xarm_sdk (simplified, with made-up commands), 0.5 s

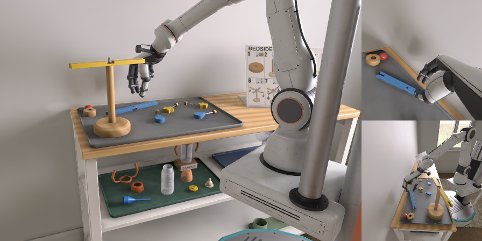R 740 40 83, 9 3 -100, 99 -14 8, 29, tips 21 41 177, 33 92 178, 9 92 178, -14 57 94, -30 55 85. Camera -208 819 431, 62 -69 -36, -73 -68 4
arm.set_servo_cartesian([739.5, 40.2, 82.6, 175.2, -2.3, 82.3])
arm.set_gripper_position(183)
arm.move_thumb(21.5, 41.3, 176.9)
arm.move_index(33.4, 92.0, 178.4)
arm.move_middle(8.9, 92.0, 178.0)
arm.move_ring(-13.9, 57.2, 94.1)
arm.move_little(-29.9, 55.1, 84.8)

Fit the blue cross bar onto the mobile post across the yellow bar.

arm.set_servo_cartesian([738.9, 30.8, 51.3, 179.8, -0.3, 86.1])
arm.set_gripper_position(184)
arm.move_thumb(21.5, 41.0, 176.9)
arm.move_index(33.3, 92.7, 178.0)
arm.move_middle(8.9, 92.0, 178.5)
arm.move_ring(-13.9, 57.2, 94.0)
arm.move_little(-29.5, 55.1, 85.0)
